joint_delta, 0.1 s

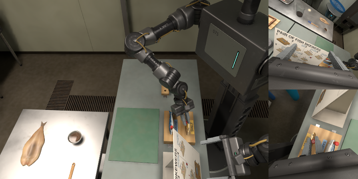R joints 86 4 -119 118 -37 -25 -79, 337 65 128, 0 47 -88, 100 0 0, 13. L joints 83 82 -61 130 -58 2 -56, 488 350 415, 60 -47 -64, -42 -87 25, 110. Torso joints 884. Base. Camera 788 520 1164, -24 -59 -77, -88 46 -8

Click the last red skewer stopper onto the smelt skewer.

R498490502491498501504487 L500501500499501501499500 B500500500
